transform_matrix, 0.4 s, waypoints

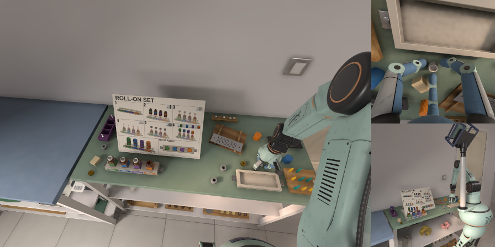R 417 -108 819, -1 1 -100, 39 92 0, 34, tips 0 -25 146, 21 13 147, -22 12 147. Base. Camera 44 218 1562, 62 7 -78, 11 -99 0
matrix: -0.920 0.392 -0.006 0.417 0.392 0.920 0.008 -0.108 0.009 0.005 -1.000 0.819; gripper: 0.034; thumb: 0.000 -0.025 0.146; index: 0.021 0.013 0.147; middle: -0.022 0.012 0.147
base: 0.000 0.000 0.000

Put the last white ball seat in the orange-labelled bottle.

gripper: 0.018; thumb: 0.000 -0.016 0.147; index: 0.014 0.008 0.147; middle: -0.014 0.008 0.147
